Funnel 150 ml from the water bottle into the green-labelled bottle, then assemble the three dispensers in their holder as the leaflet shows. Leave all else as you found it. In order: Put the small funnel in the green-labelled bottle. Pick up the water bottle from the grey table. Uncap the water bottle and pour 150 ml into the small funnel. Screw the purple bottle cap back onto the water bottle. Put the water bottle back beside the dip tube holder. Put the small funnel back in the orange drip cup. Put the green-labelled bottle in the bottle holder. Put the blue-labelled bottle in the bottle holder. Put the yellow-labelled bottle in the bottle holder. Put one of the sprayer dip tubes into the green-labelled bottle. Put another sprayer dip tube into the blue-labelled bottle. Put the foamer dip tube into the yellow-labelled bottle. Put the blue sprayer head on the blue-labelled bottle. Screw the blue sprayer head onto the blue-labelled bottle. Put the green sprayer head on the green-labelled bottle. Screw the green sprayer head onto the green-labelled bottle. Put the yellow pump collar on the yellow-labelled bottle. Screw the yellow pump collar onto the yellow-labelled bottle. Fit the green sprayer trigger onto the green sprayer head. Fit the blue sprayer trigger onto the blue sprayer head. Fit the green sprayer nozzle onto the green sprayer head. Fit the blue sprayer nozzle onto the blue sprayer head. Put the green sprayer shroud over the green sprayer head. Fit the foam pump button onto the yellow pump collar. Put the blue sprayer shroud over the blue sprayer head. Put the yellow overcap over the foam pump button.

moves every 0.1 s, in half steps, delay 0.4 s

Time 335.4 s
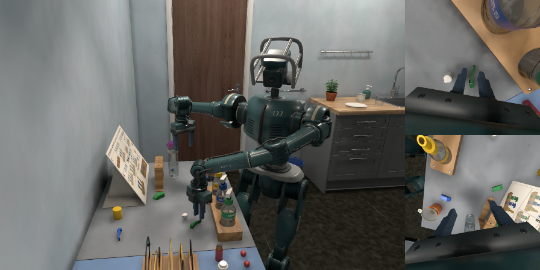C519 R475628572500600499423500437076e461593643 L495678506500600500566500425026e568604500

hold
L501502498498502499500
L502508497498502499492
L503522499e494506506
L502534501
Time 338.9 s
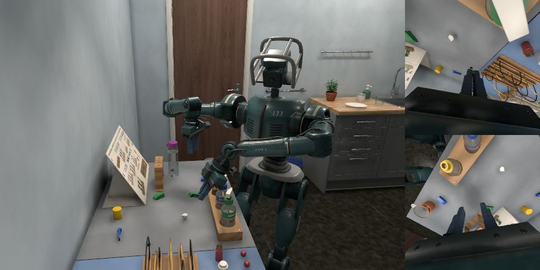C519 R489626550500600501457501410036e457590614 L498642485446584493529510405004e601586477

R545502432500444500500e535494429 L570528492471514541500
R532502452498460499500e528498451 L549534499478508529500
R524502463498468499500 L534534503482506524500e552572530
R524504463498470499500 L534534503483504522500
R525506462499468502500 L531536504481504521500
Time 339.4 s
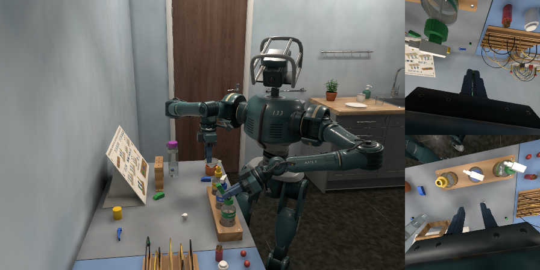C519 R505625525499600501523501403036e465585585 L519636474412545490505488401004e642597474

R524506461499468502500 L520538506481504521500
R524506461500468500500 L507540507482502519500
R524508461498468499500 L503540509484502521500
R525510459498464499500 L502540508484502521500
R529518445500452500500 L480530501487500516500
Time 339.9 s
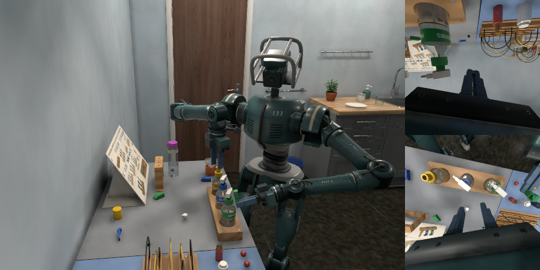C519 R513626513500600500553501415036e472585574 L530644475403521489505471404004e657619484

R535528432500438500500 L455514496492498509500
R527544446499444502500 L458504494497498505500
R513552470497460501500 L482502498
R502538489497478501500 L499498502500500500500
L501498503
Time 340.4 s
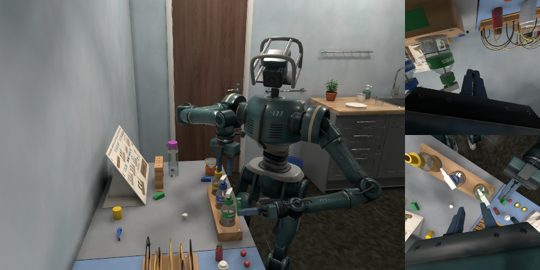C519 R520628501500600500579500439036e481586563 L530654476401503489509458410004e657644500

hold
hold
R498502499501504498494
R497508498501506498500
R497524498
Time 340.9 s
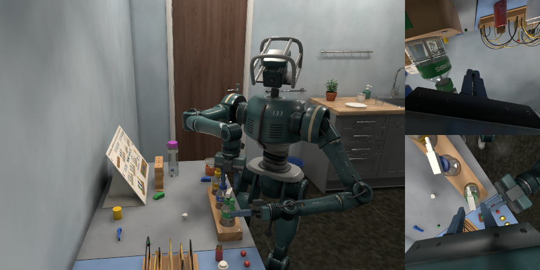C519 R523638493499600500594501467036e487590558 L524654476401500488510457410004e652648500

R498536499
R499536502
R500526500500500500470
R500514500
hold
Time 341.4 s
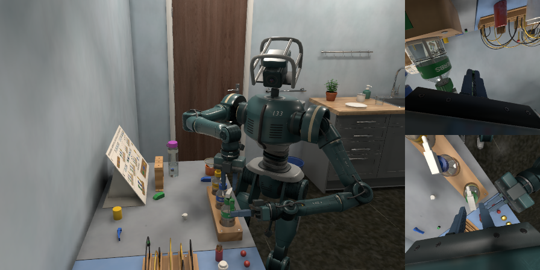C519 R523640493500600500593500464030e487591558 L524654476401500489510457410004e652648500

hold
R500500500500506500500
R497500501500538500500
R497500501500570500500
R496500502500586500500
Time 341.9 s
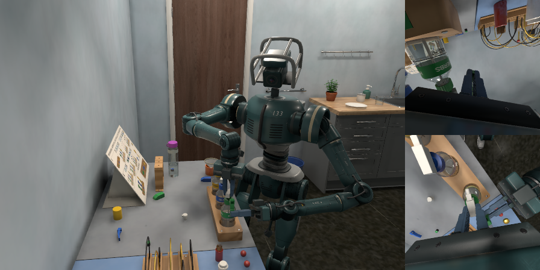C519 R523645493500600500593500464015e487594558 L524654476401500489510457410004e652648500

R498500503501590498500
R498500503501590498500
R499500504500590500500
R499500504500590500500
R501500503501590498500
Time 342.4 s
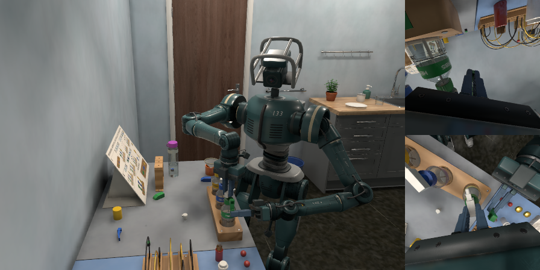C519 R522646493500600500570500429015e486594558 L524654476401500489510457410004e652648500

R501500503501590498500
R502500504501590498500
R502500504498592499500
R503500502498592499500
R503500502499590497500
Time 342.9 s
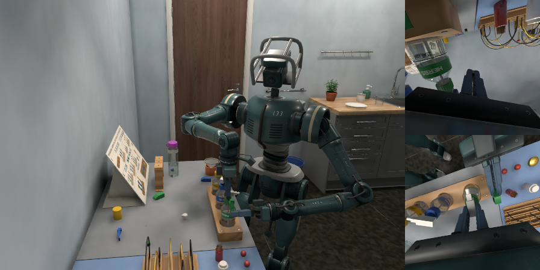C519 R522645494500600500495500400015e485594559 L524654476401500489510457410004e652648500

R504500501499590497500
R504500501499590497500
R504500501499584497500
R503502499498554499500
hold
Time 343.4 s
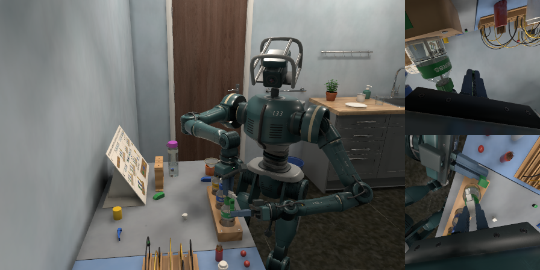C519 R522645495499600500422500437015e485595560 L524654476401500489510457410004e652648500

hold
hold
L499498502
L498496503498500499500
L497496505497498498500
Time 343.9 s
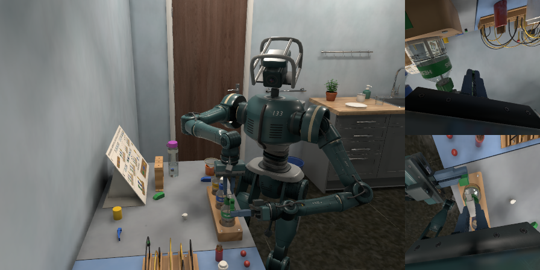C519 R523645496499600500401499489015e485595559 L524654476401500489510457410004e652648500

L497498508
L499500512
L498502513
L498500511
L498500511
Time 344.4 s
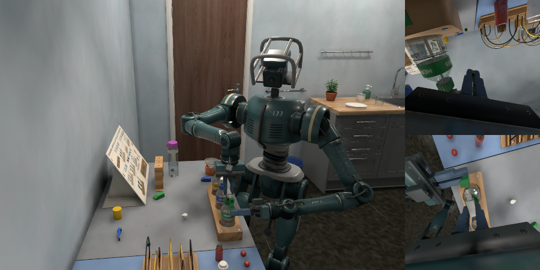C519 R523645496499600500401499489015e485595559 L524654476401501488510456411004e652647500

L499500512
L498500513
L499500512
L499502512
L498502511
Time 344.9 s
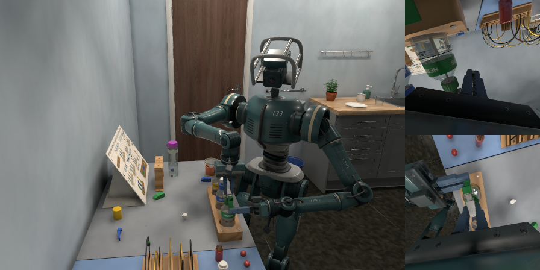C519 R523645496499600500401499489015e485595559 L524654479401501488511456411004e652648501

L498500511
L499500512
L499500509
hold
hold
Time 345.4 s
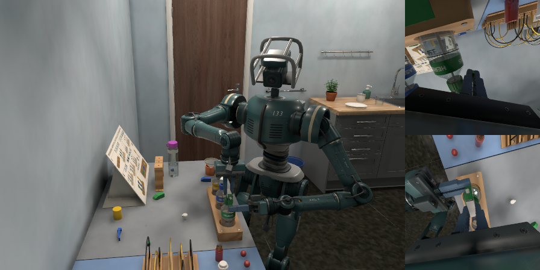C519 R523645496499600500401499489015e485595559 L523654483401501488511456411004e652649502

L500500507499504502512
hold
hold
L499502504
hold
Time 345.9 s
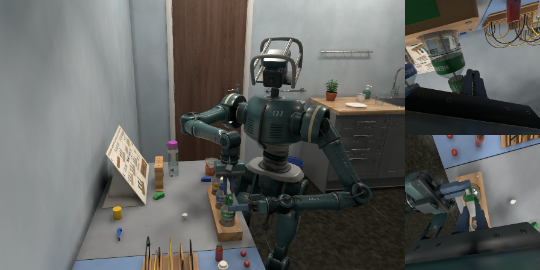C519 R523645496499600500401499489015e485595560 L523654483401501487512456411004e652649502

L501504506
R499500497498502499517 L512502508
L537502513
R498492496 L553502514
R500466500 L537498505
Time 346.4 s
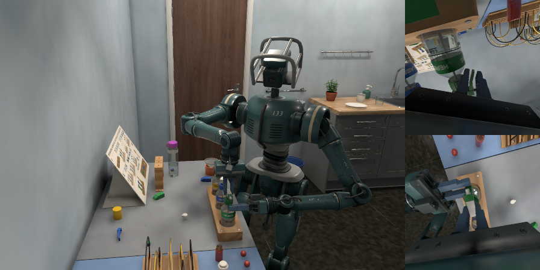C519 R523645496499600500401499489015e485595559 L523653484401500487511456411016e652650503

R493444507 L518490502
R466442526 L526460505
R441452549 L534426506
R421464572 L521394502
R413476581 L499376494
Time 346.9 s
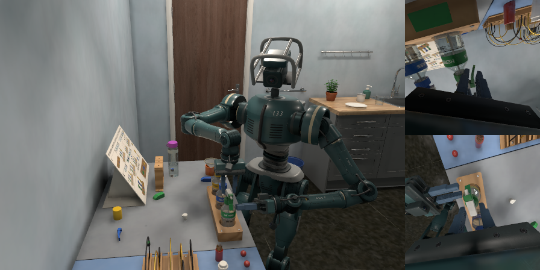C519 R523643496499600500401499489032e485593560 L531654486401501488510456411016e660648506

R409486579 L488374492
R409492576 L484378494
R406492577 L483380496
R401492576 L484384499
R405490571 L487398498
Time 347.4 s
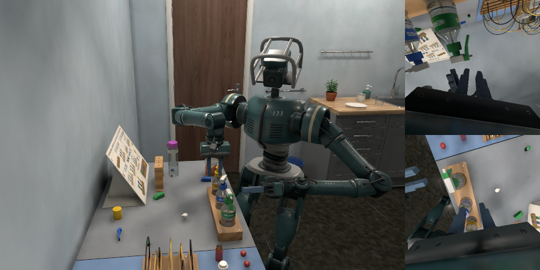C519 R507631510500600499401500490032e472589574 L536632486401501488510456411016e666632495

R415490563 L491420499
R431490553 L496454499
R445494543
R470496523 L500498500500498500500
R490498508
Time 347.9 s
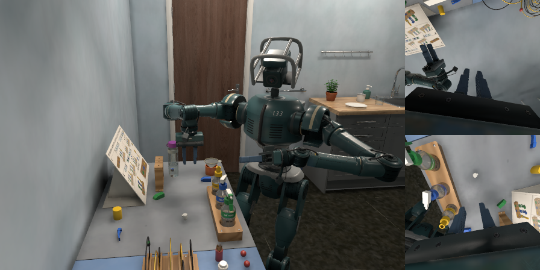C519 R482628530500600499401500489032e460590599 L532602486401501488510456411016e661608482

hold
hold
hold
hold
B500500498
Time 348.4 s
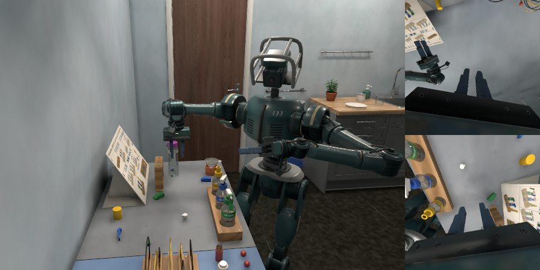C519 R471627539500600500401500489032e458590610 L531596486401501488511456411016e660604481

B500501494
B500503487
B500505480
B500506473
B500507467
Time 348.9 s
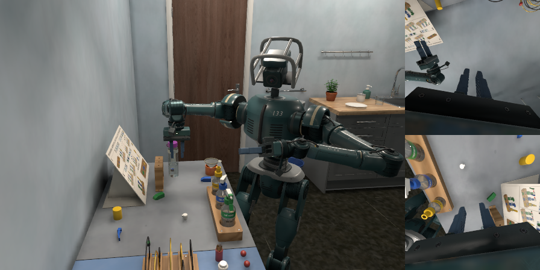C519 R471627539500600500401500490032e458590610 L531596486401501488511456411016e660604481

B500509460
B500511454
B501512448
B501512442
B501513437
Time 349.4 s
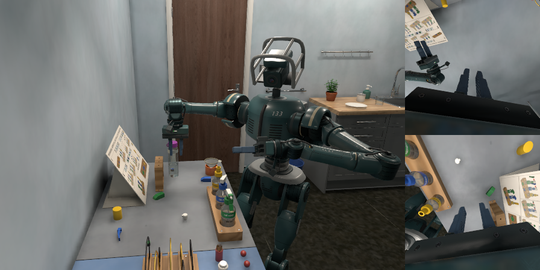C519 R469627547500600500400500498032e461590619 L525596489400501496503456410016e652605474

B501515433
R500500500 B501516429
B501517425
B501517422
B501518419
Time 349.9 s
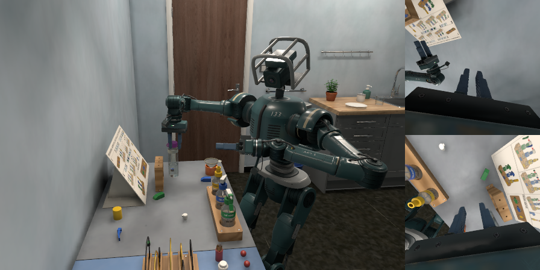C519 R466627568500600500402500518032e473590640 L509596499401501516485456411016e632605459

B501518417
B501519415
B501519414
B501519414
B502519415
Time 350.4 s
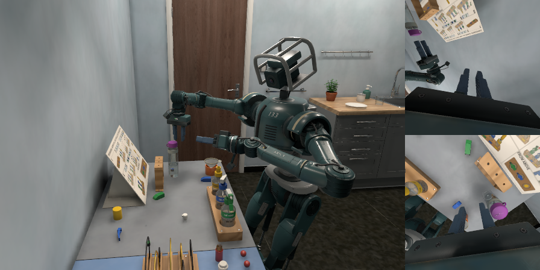C519 R470627596500600500410500545032e497590664 L492596519410501543461456419016e598604446

B502519415
B501518416
B501517418
B501517420
B501517423
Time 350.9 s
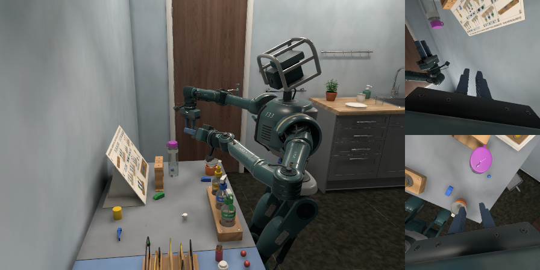C519 R484627626500600500429500570032e530590681 L480596545428501569438456435016e558604443

B501517427
B501515431
B501514436
B501513441
B500512446
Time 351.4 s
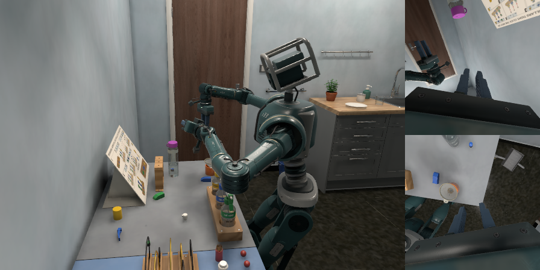C519 R504627649500600500453500588032e566590688 L477596573452501588421456457016e521605452

B500511451
B500510457
B500508463
B500506470
B500505477
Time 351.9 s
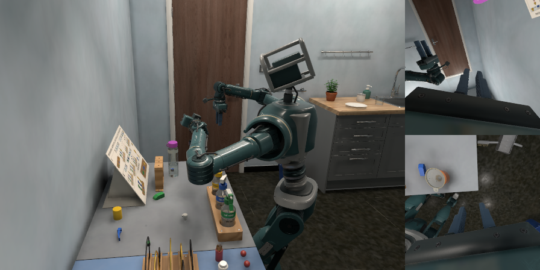C519 R525627662500600500475500597032e593590685 L481596594473501596413456476016e495605466

B500504484
B500502490
hold
hold
hold
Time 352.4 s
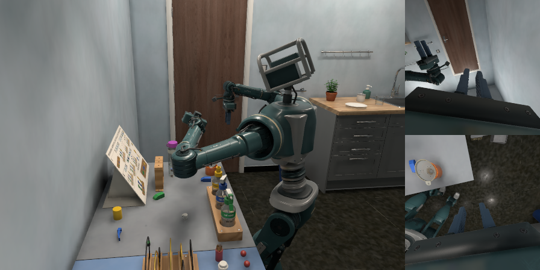C519 R537627667500600500488500599032e608590681 L485596606486501599411456488016e483605477

hold
L488504489494498470535
L474510478488496439500
L462512463484494430500
L457516452484492430500
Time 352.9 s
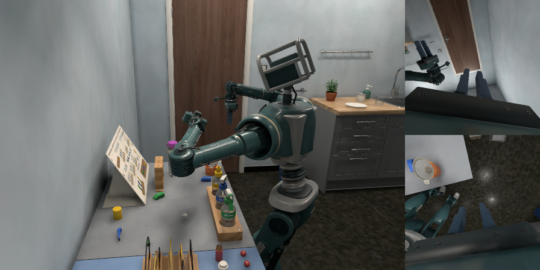C519 R539627668500600500490500599032e610590681 L485596607488501599411456489016e481605478

L452516446485486432500
L451516444487484433500
L449518440487482433500
L448520437486480431500
L451520434484476430500
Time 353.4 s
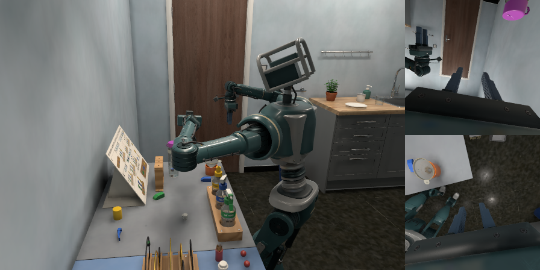C519 R539627668500600500490500599032e610590681 L478599600488517598401500488049e484595471

L452522432483472431500
L450524431484470434500
L450526431484468434500
L451528429483464436500
L454528429483460438500
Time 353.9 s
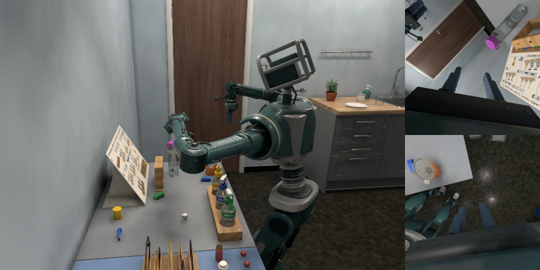C519 R539627668500600500490500599032e610590681 L465604583488537592423555468051e492593461

L454530429482458440500
L455532427483456443500
L456534425482454445500
L457534424482452447500
L459536425481450449500
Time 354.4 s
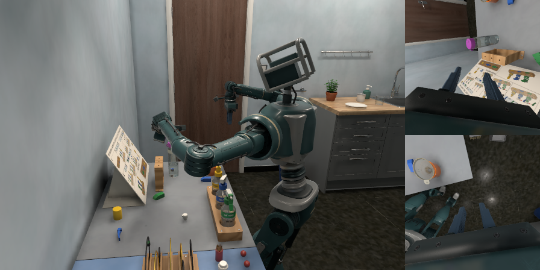C519 R539627668500600500490500599032e610590681 L452610564489557581480579442051e496593456

L460538423482446452500
L462540424481444453500
L463542422481442456500
L464544421482440459500
L465548419481440461500
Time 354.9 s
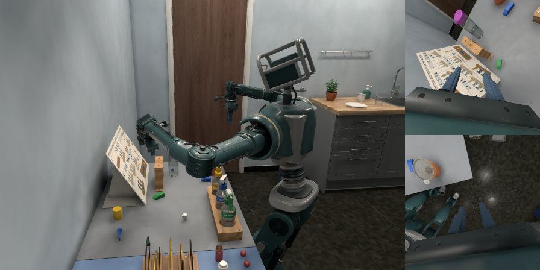C519 R539627668500600500490500599032e610590681 L440619544492574566546562436051e497593455

L468550419478438464500
L468552419479436467500
L470554418479434470500
L472560416477434473500
Re501500498 L473564415477434477500e492498509
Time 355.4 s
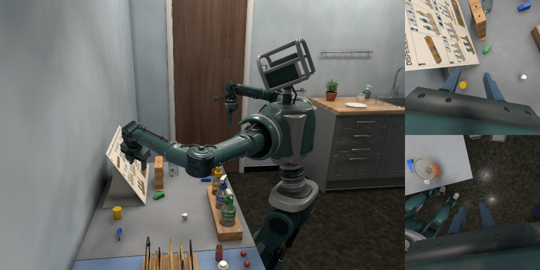C519 R539627668500600500490500599032e610590681 L430631523494587548591525467051e496593456

L474568416477432480500
L478570418478430483500
L481578420478430486500
L483582428478434490500
L488586439478438493500
